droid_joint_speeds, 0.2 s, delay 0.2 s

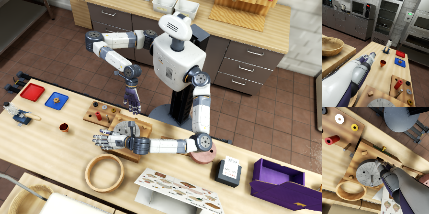R joints 105 23 -87 120 75 -75 -95, 487 46 1104, 86 38 -34, -39 5 -92, 29, tips 56 104 75, 27 143 97, 4 153 102, -18 145 98, -40 123 85. L joints 70 45 -51 86 108 -64 25, 600 119 1109, -32 -70 -65, -91 41 0, 29, tips 56 -104 74, 26 -143 97, 4 -153 102, -17 -145 98, -40 -123 85. Torso joints 680. Base. Camera 774 605 2134, -38 -36 -85, -74 67 4

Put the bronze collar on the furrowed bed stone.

[0.02, -0.08, 0.00, -0.03, 0.00, -0.03, 0.05, 0.69, 0.000, 0.000, 0.000, 0.000, 0.000, 0.000, 0.000, 0.000, 0.000, 0.000, 0.000, 0.000, 0.000, 0.000, 0.000, -0.03, 0.06, 0.03, 0.03, 0.04, 0.00, -0.04, 0.70, 0.000, 0.000, 0.000, 0.000, 0.000, 0.000, 0.000, 0.000, 0.000, 0.000, 0.000, 0.000, 0.000, 0.000, 0.000, 0.000, -0.014, 0.029, 0.06]
